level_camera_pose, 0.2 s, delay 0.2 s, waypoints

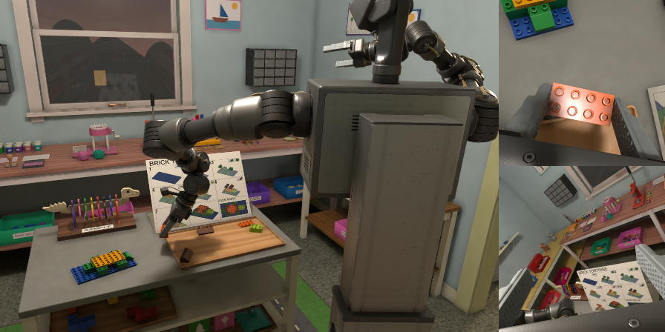R 296 43 1369, -82 16 54, 56 43 71, 110. L -295 655 1233, -57 82 -4, -8 -1 100, 63. Base. Camera 738, 1 31 95, 100 -2 0
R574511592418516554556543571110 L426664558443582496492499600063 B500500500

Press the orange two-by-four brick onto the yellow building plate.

L406663543447582480465500594053
